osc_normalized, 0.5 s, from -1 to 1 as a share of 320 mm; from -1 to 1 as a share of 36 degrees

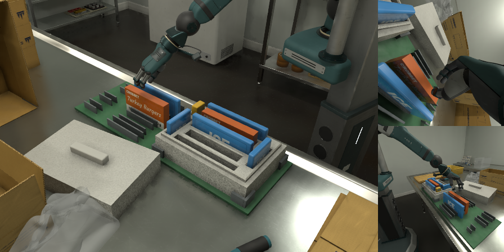R 253 696 159, 44 13 -89, -28 96 0, 25, tips 15 27 125, 21 67 125, 5 67 125. Base. Camera -666 1152 745, 66 -45 -60, -55 -83 2

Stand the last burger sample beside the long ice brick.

[-0.013, 0.007, -0.123, 0.000, 0.000, 0.000, 0.22, 0.001, -0.018, 0.003, 0.000, 0.023, 0.000, 0.000, 0.022, 0.000, -0.001, 0.000, 0.000]
